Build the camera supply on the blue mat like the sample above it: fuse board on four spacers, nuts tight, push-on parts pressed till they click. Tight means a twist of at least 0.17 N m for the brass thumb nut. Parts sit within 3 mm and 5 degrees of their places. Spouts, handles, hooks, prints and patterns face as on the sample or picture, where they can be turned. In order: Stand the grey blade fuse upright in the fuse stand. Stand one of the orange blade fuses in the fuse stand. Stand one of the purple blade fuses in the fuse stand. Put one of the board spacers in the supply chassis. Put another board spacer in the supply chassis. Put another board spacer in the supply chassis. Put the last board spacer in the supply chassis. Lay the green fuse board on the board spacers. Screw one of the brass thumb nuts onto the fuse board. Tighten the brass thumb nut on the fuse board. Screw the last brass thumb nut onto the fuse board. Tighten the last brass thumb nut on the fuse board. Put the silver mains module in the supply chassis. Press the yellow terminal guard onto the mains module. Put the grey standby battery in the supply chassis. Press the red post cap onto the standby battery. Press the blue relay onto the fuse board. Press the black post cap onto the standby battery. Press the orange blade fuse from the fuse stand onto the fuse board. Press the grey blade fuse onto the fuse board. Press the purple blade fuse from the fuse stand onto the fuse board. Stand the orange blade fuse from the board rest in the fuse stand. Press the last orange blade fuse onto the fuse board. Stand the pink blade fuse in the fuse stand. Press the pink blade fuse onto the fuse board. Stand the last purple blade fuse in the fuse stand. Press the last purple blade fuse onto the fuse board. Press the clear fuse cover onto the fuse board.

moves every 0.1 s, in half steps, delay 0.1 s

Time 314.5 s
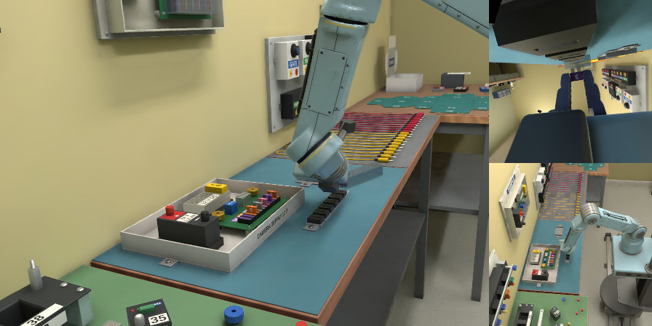C516 R547580479540556572412502547017e553476424

hold
hold
hold
R500504500500502500500
R500508500
R500508500
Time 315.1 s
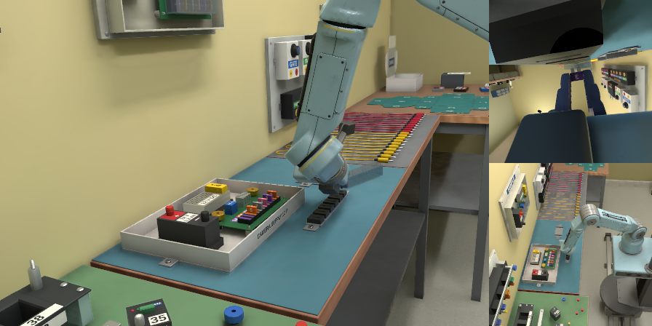C516 R547581479540556573412503547017e552477424

R500506500
R500506500
R500508500
hold
hold
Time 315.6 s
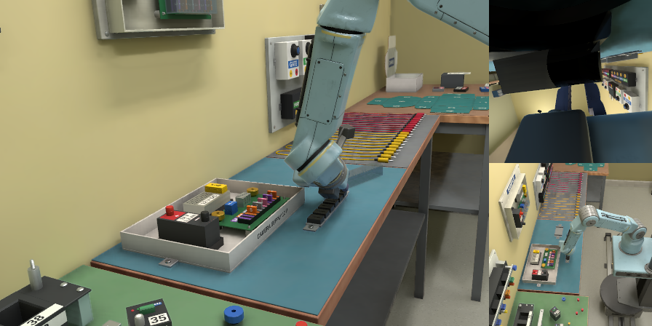C516 R547583479541556572412503547017e550479424

hold
R500500500500500500510
hold
hold
hold
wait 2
